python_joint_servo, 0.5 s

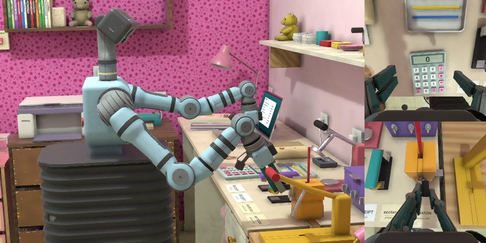R joints 38 22 97 24 -105 4, 531 -313 113, 50 2 -86, 1 -100 -2, 17. L joints 70 0 42 0 -106 0, 579 214 114, 10 0 -99, 0 -100 0, 120. Torso joints 237. Camera 36 -1960 657, 12 97 -19, 99 -12 -2
right.servo_j([0.666, 0.386, 1.701, 0.423, -1.829, 0.064])
right.gripper.move(0.017)
left.servo_j([1.218, -0.001, 0.731, -0.002, -1.847, 0.000])
left.gripper.move(0.120)
torso.move(0.237)

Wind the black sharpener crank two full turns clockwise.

right.servo_j([0.599, 0.458, 1.616, 0.463, -1.687, 0.026])
right.gripper.move(0.000)
left.servo_j([1.227, -0.008, 0.713, -0.009, -1.839, 0.005])
